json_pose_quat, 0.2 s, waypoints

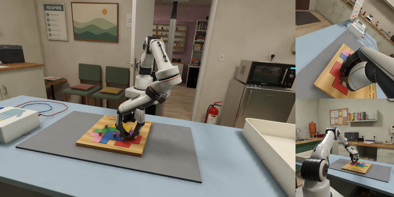R 694 309 49, 1 1 -100, 37 -93 0, 9, tips 21 52 176, 34 85 178, 9 80 177, -14 58 87, -31 57 79. Base. Camera 1150 615 404, -84 -43 -32, -48 88 7
{"arm": {"position": [0.694, 0.309, 0.049], "rotation": [0.002, -0.982, -0.187, -0.007], "gripper": 0.009, "thumb": [0.021, 0.052, 0.176], "index": [0.034, 0.085, 0.178], "middle": [0.009, 0.080, 0.177], "ring": [-0.014, 0.058, 0.087], "little": [-0.031, 0.057, 0.079]}, "base": [0.000, 0.000, 0.000]}

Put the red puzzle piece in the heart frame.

{"arm": {"position": [0.694, 0.309, 0.063], "gripper": 0.021, "thumb": [0.021, 0.046, 0.176], "index": [0.034, 0.088, 0.178], "middle": [0.009, 0.088, 0.177], "ring": [-0.014, 0.058, 0.090], "little": [-0.031, 0.057, 0.081]}}
